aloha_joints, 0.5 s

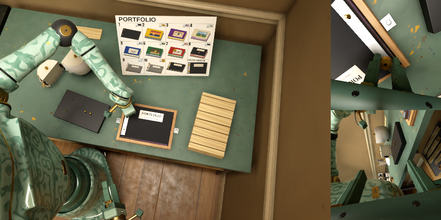R joints 43 69 -85 117 -24 41 121, 292 -122 918, 1 99 -17, 16 -17 -97, 73. L joints 93 33 -122 99 -117 68 -119, 445 180 826, -1 0 -100, -18 98 1, 20. Torso joints 345. Base. Camera 491 -223 2019, 9 28 -96, 94 -33 0
[1.632, 0.582, -2.130, 1.726, -2.039, 1.181, -2.085, 0.18, 0.748, 1.197, -1.490, 2.035, -0.412, 0.709, 2.111, 0.67, 0.345, 0.000, 0.000, 0.000]

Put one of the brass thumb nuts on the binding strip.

[1.701, 0.542, -2.230, 1.719, -1.958, 1.094, -2.845, 0.32, 0.747, 1.197, -1.490, 2.036, -0.412, 0.708, 2.111, 0.67, 0.345, 0.000, 0.000, 0.000]
